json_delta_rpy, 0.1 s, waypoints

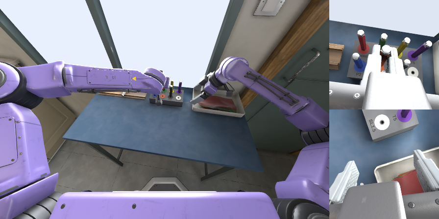R 545 -164 109, 23 44 -87, 94 -32 9, 93. L 592 12 160, 80 -13 -59, -18 -98 -1, 14. Base. Head 0 52. Camera 125 0 518, 62 0 -79, 0 -100 0

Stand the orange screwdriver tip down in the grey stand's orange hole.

{"right": {"position": {"x": -0.1, "y": 0.1, "z": 0.1}}, "left": {"position": {"x": 0.9, "y": 0.2, "z": -10.4}, "rotation": {"roll": -0.7, "pitch": 0.1, "yaw": 0.5}, "grip": 0.00}, "head": {"pan": -0.2, "tilt": 0.1}}
